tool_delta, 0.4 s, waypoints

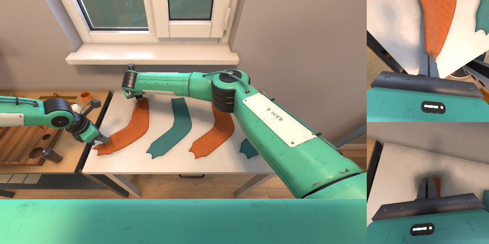R -232 539 582, -17 82 55, 92 -7 38, 3. L -324 537 306, 22 97 12, 71 -8 -70, 3. Base. Head 0 53. Camera 1377, 0 80 60, 100 0 0

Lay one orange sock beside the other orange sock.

R510477374500500500502 L482552389500500500501 B500500500
